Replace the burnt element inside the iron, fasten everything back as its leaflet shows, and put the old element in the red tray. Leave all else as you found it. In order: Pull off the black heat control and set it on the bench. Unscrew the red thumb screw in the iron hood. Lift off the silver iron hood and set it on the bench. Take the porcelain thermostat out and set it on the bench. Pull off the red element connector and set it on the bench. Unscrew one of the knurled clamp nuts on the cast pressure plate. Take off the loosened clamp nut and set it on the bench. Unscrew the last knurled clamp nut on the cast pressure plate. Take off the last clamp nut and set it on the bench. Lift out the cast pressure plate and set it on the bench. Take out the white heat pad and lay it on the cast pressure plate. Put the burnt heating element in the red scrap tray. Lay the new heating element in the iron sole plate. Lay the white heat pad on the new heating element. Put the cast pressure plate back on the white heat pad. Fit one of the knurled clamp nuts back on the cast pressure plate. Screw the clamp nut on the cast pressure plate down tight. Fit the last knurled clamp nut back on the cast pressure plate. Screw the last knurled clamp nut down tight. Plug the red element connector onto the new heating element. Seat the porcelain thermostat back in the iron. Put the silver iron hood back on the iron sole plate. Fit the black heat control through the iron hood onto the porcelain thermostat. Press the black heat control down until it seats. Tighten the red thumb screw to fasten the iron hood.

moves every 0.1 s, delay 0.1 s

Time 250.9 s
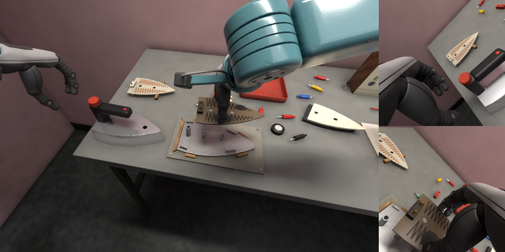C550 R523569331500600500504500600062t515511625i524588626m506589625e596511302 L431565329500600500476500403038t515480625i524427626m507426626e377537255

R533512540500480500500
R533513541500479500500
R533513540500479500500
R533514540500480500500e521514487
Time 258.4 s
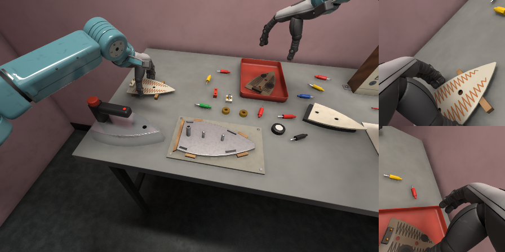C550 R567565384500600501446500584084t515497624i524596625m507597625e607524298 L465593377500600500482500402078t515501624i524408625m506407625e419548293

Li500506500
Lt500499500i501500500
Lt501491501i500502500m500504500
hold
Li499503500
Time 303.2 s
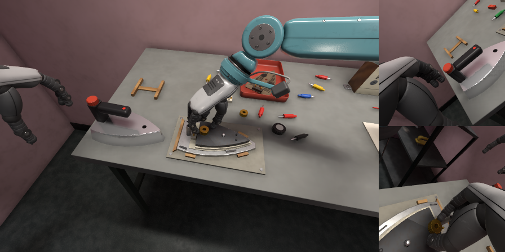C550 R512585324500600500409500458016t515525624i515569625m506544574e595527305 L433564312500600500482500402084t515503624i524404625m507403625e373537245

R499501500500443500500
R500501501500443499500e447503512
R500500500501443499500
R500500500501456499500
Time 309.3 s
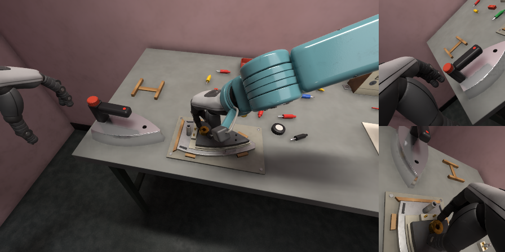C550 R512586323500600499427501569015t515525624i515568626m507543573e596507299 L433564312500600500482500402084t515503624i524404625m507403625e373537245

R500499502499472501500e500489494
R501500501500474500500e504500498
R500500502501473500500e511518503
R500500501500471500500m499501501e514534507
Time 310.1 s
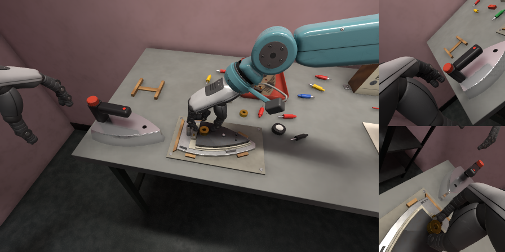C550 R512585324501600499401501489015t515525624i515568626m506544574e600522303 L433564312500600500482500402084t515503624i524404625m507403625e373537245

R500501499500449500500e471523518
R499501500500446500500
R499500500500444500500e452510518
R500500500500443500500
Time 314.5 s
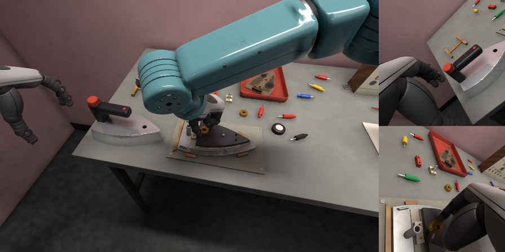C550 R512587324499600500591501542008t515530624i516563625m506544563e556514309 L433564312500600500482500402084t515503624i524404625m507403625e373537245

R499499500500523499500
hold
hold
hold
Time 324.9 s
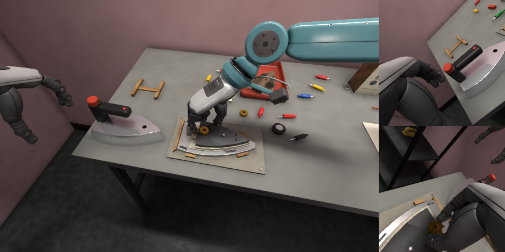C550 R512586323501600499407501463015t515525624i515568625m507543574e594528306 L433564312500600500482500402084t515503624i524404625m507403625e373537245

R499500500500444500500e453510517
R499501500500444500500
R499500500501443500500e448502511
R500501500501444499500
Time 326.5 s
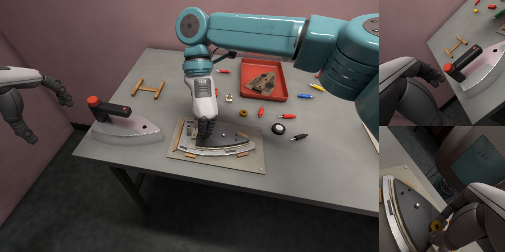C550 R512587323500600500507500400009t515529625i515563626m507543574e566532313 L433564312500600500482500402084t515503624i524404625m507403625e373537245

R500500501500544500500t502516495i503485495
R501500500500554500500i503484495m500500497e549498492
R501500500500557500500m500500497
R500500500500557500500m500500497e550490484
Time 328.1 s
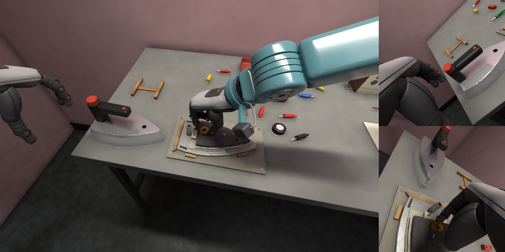C550 R512586323500600499428501570008t515531624i515563625m507545563e597512301 L433564312500600500482500402084t515503624i524404625m507403625e373537245

R500500500500555500500
R500500500500557500500
R500500500500557500500e447500515
R500500500500557499500
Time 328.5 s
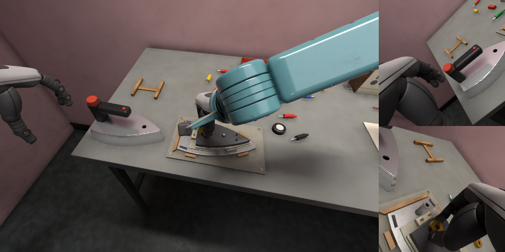C550 R512586323498600499498501600008t515531624i515562625m507545563e579513308 L433564312500600500482500402084t515503624i524404625m507403625e373537245

R500500500500557499500e450504508
R500500500500557499500
R500500499500557499500e459502501
R500500499499557499500e461492496
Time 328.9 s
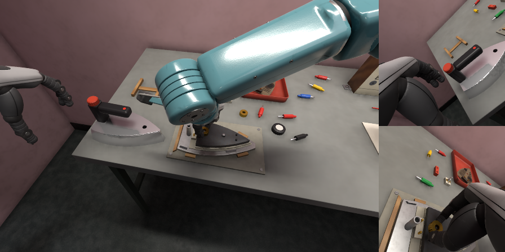C550 R512587324498600501572501570008t514530624i515562625m507545563e561515310 L433564312500600500482500402084t515503624i524404625m507403625e373537246

R499499499499547499500e470492495
R499499499499526500500
hold
hold
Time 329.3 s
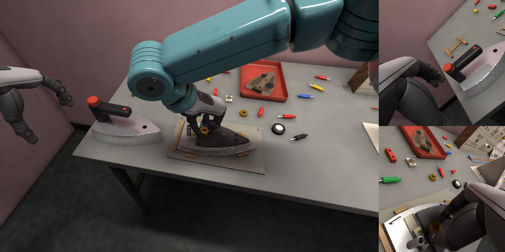C550 R512587324499600501597501523008t514530624i515562625m507545563e553514309 L433565312500600500482500402084t515503624i524404625m507403625e373537245

hold
hold
Rt503513496i502488496
Rt501505499i501495499
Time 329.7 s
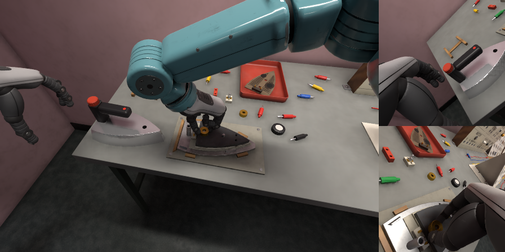C550 R512587324499600500597501523008t515531624i515562625m507545563e553514309 L433565312500600500482500402084t515503624i524404625m507403625e373537245

R500498500500498500500t500499500i500501500
R500496500500493500500i500501500
R500496500500474500500t500498500i500501500
R500498500500455500500t500498500i500502500
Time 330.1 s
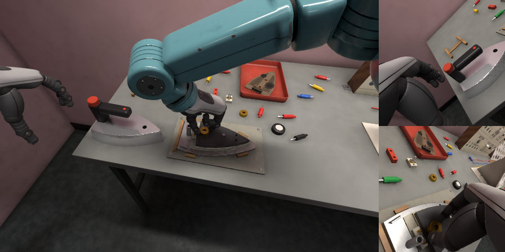C550 R512586324499600500592501539011t515529625i515565626m507545563e556512308 L433565312500600500482500402084t515503624i524404625m507403625e373537245

R500500500500446500500t500496500i500503500e527487497
R500500500500444500500i500503499
R500500500500444500500m500499502e541489494
R501500500500444500500i500501500m500499506
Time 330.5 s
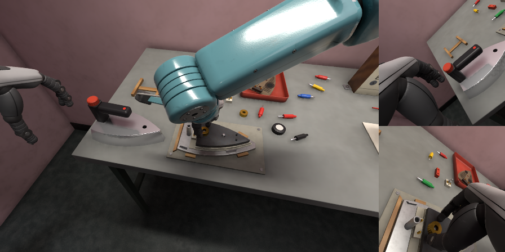C550 R512585323499600499535501594016t514525625i515568625m507544563e569507307 L433564312500600500482500402084t515503624i524404625m507403625e373537245

R501500500500444500500
R501500500500444500500m499500506e555505488
R500500500500444501500m499500506
R500501500499446501500e539502484
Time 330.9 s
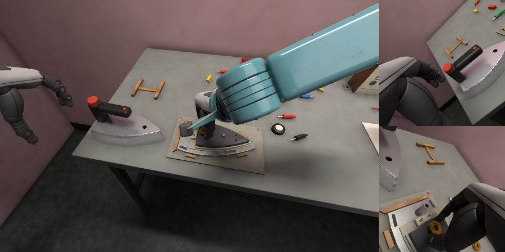C550 R512586324500600500455500589016t514525624i515569626m506543571e591509303 L433565312500600500482500402084t515503624i524404625m507403625e373538245

R501502501499455500500m500500502e521494487
R500500502500466501500m500500501
R500498501500471501500
R501500501500472500500t501500500e503503499
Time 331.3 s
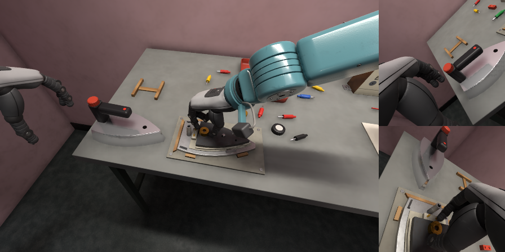C550 R512586323500600499414501551016t514525624i515569626m506543573e597506299 L433565312500600500482500402084t515503624i524404625m507403625e373537246

R500500503500471500500e509522504
R500501502500470500500e513536507
R501500500500469500500
R500500499500465500500
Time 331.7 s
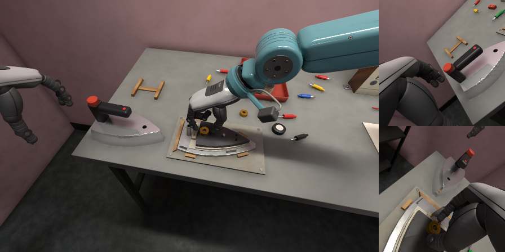C550 R512586324501600500401501517016t515525624i515569626m506543574e600514300 L433564312500600500482500402084t515503624i524404625m507403625e373537245

R499500500500458500500
R500501500500452500500
R500501499500448500500e467519518
R499500499500445500500
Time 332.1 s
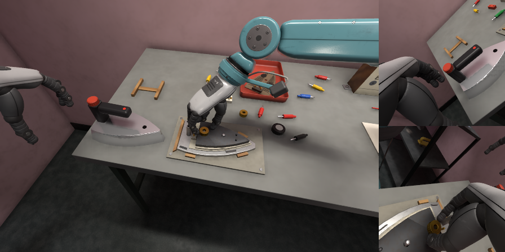C550 R512586324501600500415501447016t515525625i515569626m506543574e593529307 L433564312500600500482500402084t515503624i524404625m507403625e373537245

R499500500500443500500e450508517
R500501500500443499500
R500500500501443499500e448500509
R500500500501449499500
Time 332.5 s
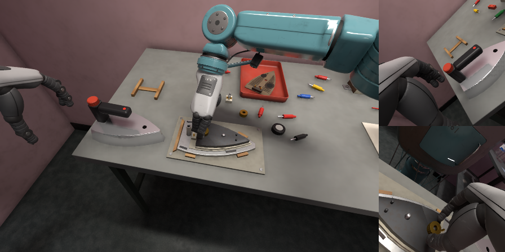C550 R512586323500600500481500402016t515525625i515569626m506543574e572532312 L433564312500600500482500402084t515503624i524404625m507403625e373537245

R500500501501469499500
R500501501501488499500
hold
R500500500501500499500
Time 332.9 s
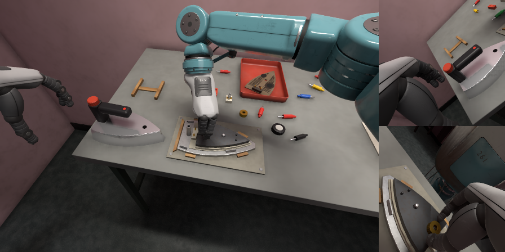C550 R512586324500600500510500400016t515525625i515569626m506543574e565532313 L433565312500600500482500402084t515503624i524404625m507403625e373537245

hold
Rt500501500i500499500
R500501500t500505500i500495500
R500503500
R501504500t500505500i500494500
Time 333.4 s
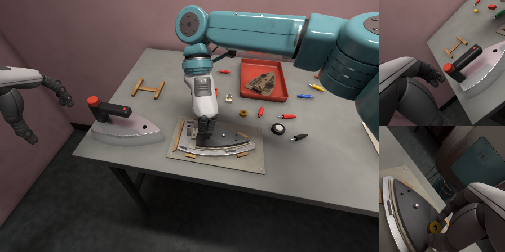C550 R512586324500600501509501400012t515527625i516566626m506543574e565532313 L433565312500600500482500402084t515503624i524404625m507403625e373537245

R501502500500501500500t499500500i500494500
R500500500500502500500t500502499i500498499
R500500501500503500500t501509497i501492497m500500499
R500501501500505500500t502516495i502486495m500500497
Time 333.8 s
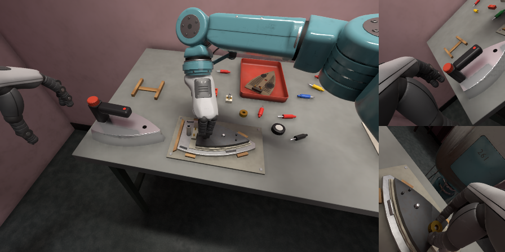C550 R512587323500600501508501400010t515528624i515563626m506543574e566532313 L433565312500600500482500402084t515503624i524404625m507403625e373537245

R500500500500509500500t502519494i503482494
R500499500500515500500t502517495m500500497e512497499
R500500500500521500500m500500497
R500500500500527500500m500500497
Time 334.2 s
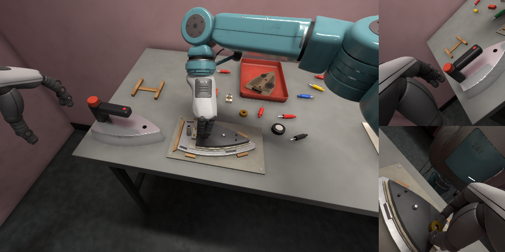C550 R512587324501600500491501400007t515531624i516562625m506543570e570532312 L433565312500600500482500402084t515503624i524404625m507403625e373537245

R500500500500531500500t503517495m500500497e528499496
R500500501500528500500
R500499500500520500500m500500497
R500499500500513501500
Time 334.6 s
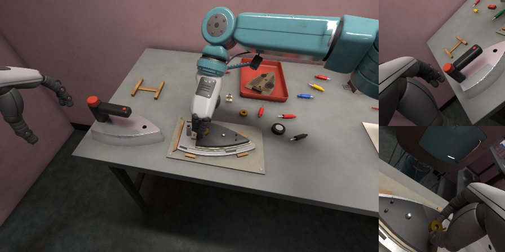C550 R512587324501600500452501412007t515531624i516562625m506543567e580532311 L433564312500600500482500402084t515503624i524404625m507403625e373537245

R501500500500511501500
R501500500500511500500m500501498
R500500500500511500500
R500500500500517500500e515494495
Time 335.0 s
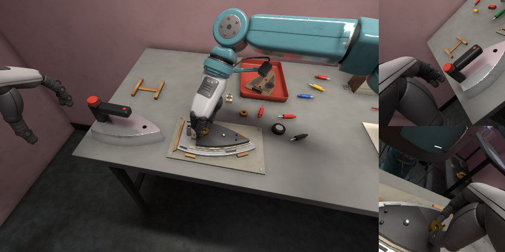C550 R512587324501600500438501421008t515531624i516562625m506544564e585532310 L433564312500600500482500402084t515503624i524404625m507403625e373537245

R500500500500526500500
R501500500500532500500
R501500500500534500500e526490488
R501500500500534500500
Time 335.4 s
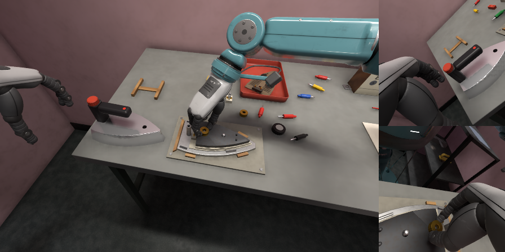C550 R512587323501600500413501451008t515531624i516562625m506544564e594528306 L433564312500600500482500402084t515503624i524404625m507403625e373537245

R500500500500534501500
R501500500500534501500e515479488
R501500500500534500500
R500500500500534500500
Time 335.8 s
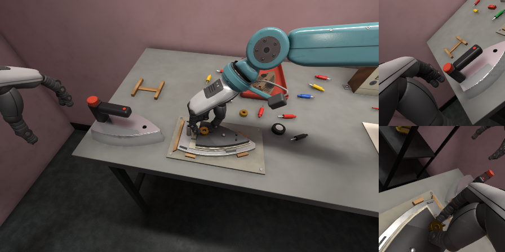C550 R512587324500600499400500498008t515531624i516563625m506544564e601520301 L433564312500600500482500402084t515503624i524404625m507403625e373537245

R501500500500533500500e497473493
R501500499500532500500e500489497 Le500500500
R500500499500533499500e502506501
R500500500500534500500t504516495m500501499
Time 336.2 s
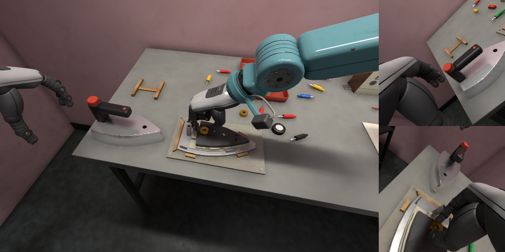C550 R512587323500600499410501544008t515531624i516563625m506544564e601514300 L433564312500600500482500402084t515503624i524404625m507403625e373537245

R500500500500535500500
R500499500500535500500e485499508
R500499500500535500500
R500500500500535500500
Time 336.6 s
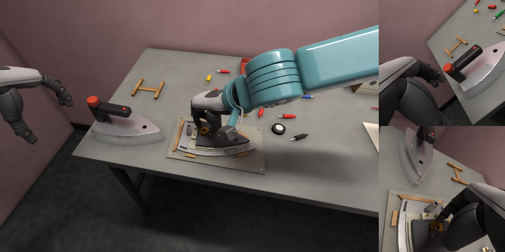C550 R512587323499600499443501582008t516531624i516563625m506545563e596515303 L433564312500600500482500402084t515503624i524404625m507403625e373537245

R500500500500535499500e470497512
R500499500500534499500
R500499500500535499500
R500500500500531499500e468497508
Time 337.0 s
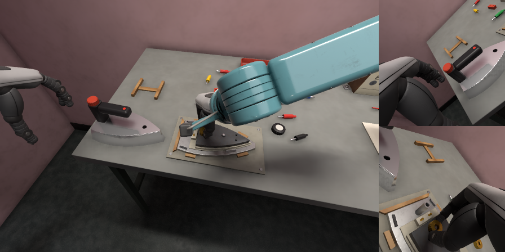C550 R512587323499600499489501599008t515531624i516563625m506545563e583515307 L433564312500600500482500402084t515503624i524404625m507403625e373537245

R499499500501522499500
R500499500501514499500
R500500500500497500500
Rt506517495
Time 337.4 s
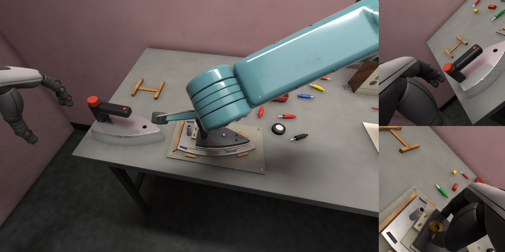C550 R512587323499600500516500599008t514531624i516563625m506545563e578514308 L433564312500600500482500402084t515503624i524404625m507403625e373537245

hold
hold
hold
R500499500500502500500
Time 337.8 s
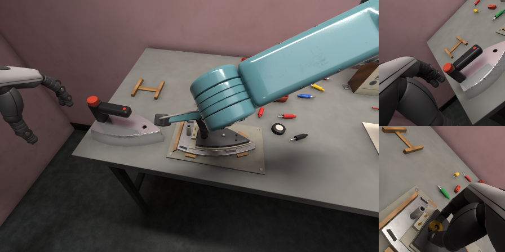C550 R512587324499600500510500600008t515530624i516562625m506545563e579514308 L433564312500600500482500402084t515503624i524404625m507403625e373537245

R500499500500504500500
R499499500500508499500
R499499500500512499500
R500499500500518500500
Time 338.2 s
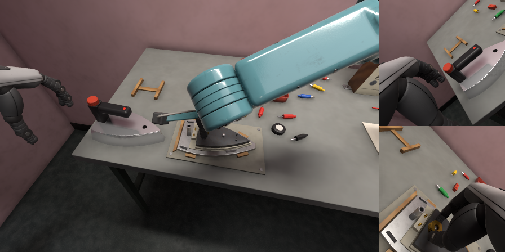C550 R512587324500600500518500598009t515530624i516563625m506545563e575515309 L433564312500600500482500402084t515503624i524404625m507403625e373537245

R500499500500523500500e479498502
R500499500500528500500
R500499499500529500500
R500499499500523500500t508518494
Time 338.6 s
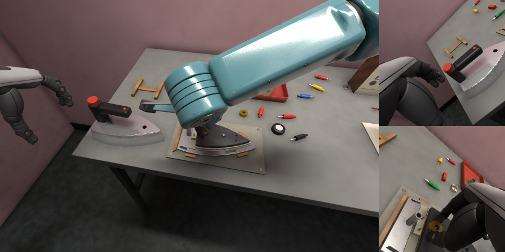C550 R512587324499600500550501586009t513530624i517563625m506545563e567516310 L433565312500600500482500402084t515503624i524404625m507403625e373537245

R500499499500516500500
R500499499500512500500
R500499499500511500500
R501499499500511499500
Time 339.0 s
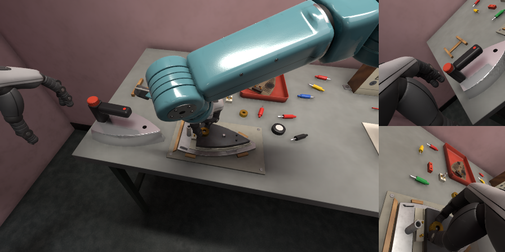C550 R512587324499600500569501572007t517532624i517562625m506545563e563517310 L433565312500600500482500402084t515503624i524404625m507403625e373537245

R501500499500512499500
R501500498499519500500e487494498
R502499498499525500500e484491497
R501499498500522500500e487492497
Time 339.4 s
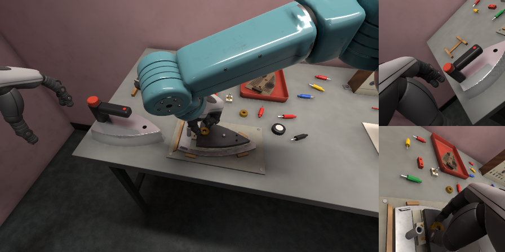C550 R512587324499600500584501554008t517531624i517563626m506545563e558516310 L433564312500600500482500402084t515503624i524404625m507403625e373537245

R500500500500516500500e489493497
R500500500500512500500
R500500499500511500500e494496498
R501500498499510500500t503515495
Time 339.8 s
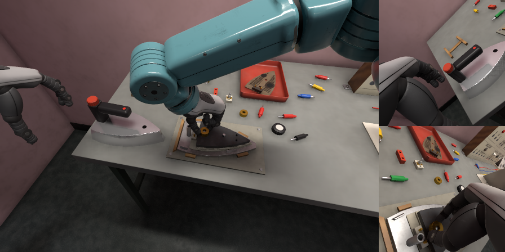C550 R512586324499600501593501535007t518532624i517562625m506545563e555514309 L433564312500600500482500402084t515503624i524404625m507403625e373537245

R501500498499510499500t500513496e493497498
R500500498
R500500497500502500500
hold
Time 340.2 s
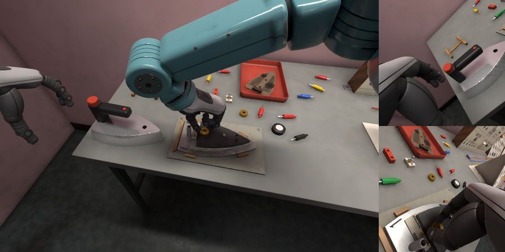C550 R512587324500600500597500523005t519533623i517561625m506545563e553513308 L433565312500600500482500402084t515503624i524404625m507403625e373537245

hold
R500500499500500500500
hold
Rt500514496
hold
R500500500500500500500
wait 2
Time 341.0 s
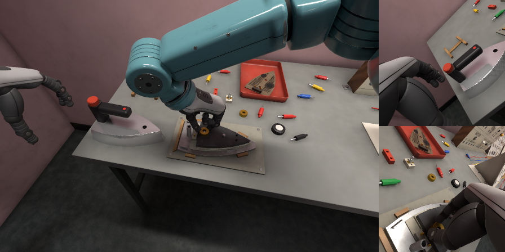C550 R512587325499600501598500522005t517533624i517561625m506545563e553513308 L433565312500600500482500402084t515503624i524404625m507403625e373537245

hold
R500500500500500500500
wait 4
R500500498499499500500t501508498i501491497
R501500496t500501500i500499500
R501498496499497500500t500499500i500501500
R500497497499493500500t499499500i500501500
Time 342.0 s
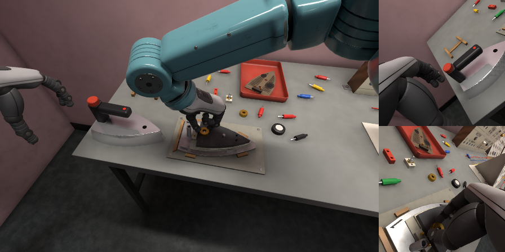C550 R512587324499600501597501523007t518532624i517562626m506545563e553513308 L433565312500600500482500402084t515503624i524404625m507403625e373537245

R500497498500477500500t499498500i500501500
R500499499500459500500t499498500i500502500
R500499500500450500500t499496499i500503499e524487497
R500500500500453500500
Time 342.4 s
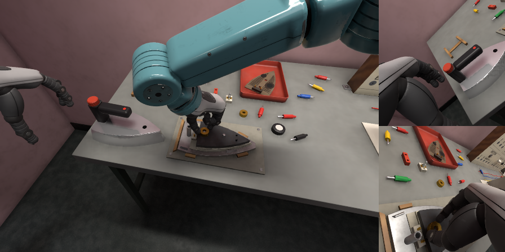C550 R512586324499600500579501561011t518529624i516565626m506545563e560509308 L433565312500600500482500402084t515503624i524404625m507403625e373537245

R500500500500470500500t499498500i500502500m500499502
R500500500500489500500t498499501i499501501m500498506
Rt498499501m500498507
Ri499501500m500499507
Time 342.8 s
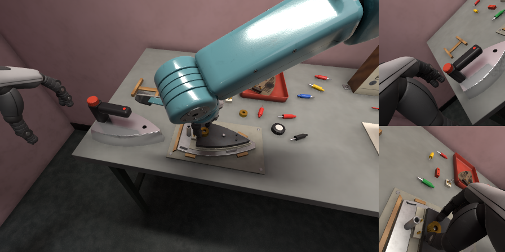C550 R512586323500600500552501585014t517526624i516568626m506544566e565507307 L433564312500600500482500402084t515503624i524404625m507403625e373537245

Rt499499500m500500503
Rt499505500i500494500m500501505
R500502500i500494500
R501503500501500499500t500505500i500494500
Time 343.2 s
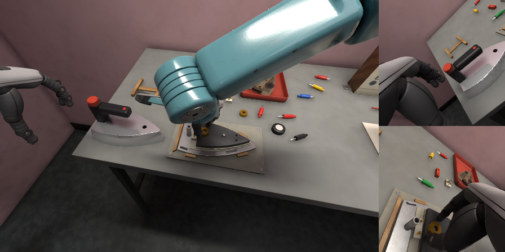C550 R512586324499600500553501585012t515528624i515566626m506543573e565508307 L433564312500600500482500402084t515503624i524404625m507403625e373537245

Rt500501500
R500502500500501500500t501507498i501492498m500500499
R500502500500503500500t501515495i502485495m500500497
R500502500500506500500t502519494i503481493
